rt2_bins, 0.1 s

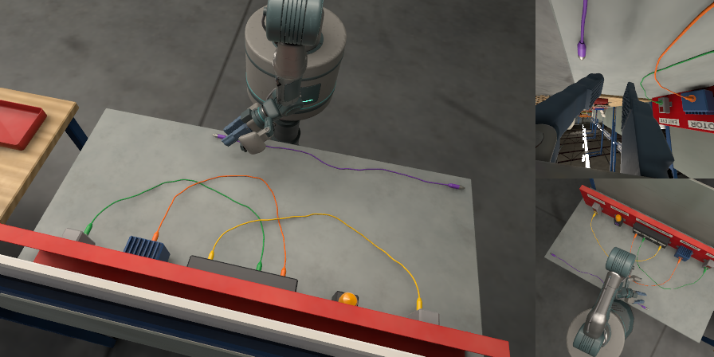R 304 -253 954, 7 -77 -64, 98 -8 20, 34. Base. Camera 1013 -211 1917, -50 7 -86, 10 100 2

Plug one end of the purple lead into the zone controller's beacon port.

0 116 128 124 128 127 116 159 128 128 128
